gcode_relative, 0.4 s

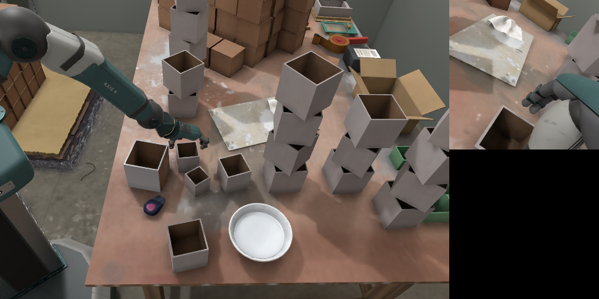R 166 631 883, -21 9 -97, 49 87 -3, 86, tips 15 -3 124, 21 98 126, 4 97 125. Base. Camera 775 180 1709, -46 48 -74, 65 75 8

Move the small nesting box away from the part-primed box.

G91 G1 X-0.7 Y0.9 Z-28.0 A0.0 B0.0 C0.0 S85.8
